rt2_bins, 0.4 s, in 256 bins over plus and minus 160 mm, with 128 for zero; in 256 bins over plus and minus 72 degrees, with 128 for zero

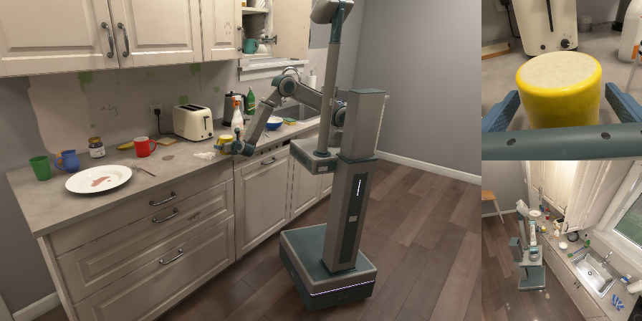R 195 599 963, 94 29 -20, 29 -96 -1, 110. Base. Camera -1238 863 1508, 89 -22 -40, -24 -97 -1

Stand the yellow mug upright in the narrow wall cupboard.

0 129 130 123 132 111 143 0 128 128 128
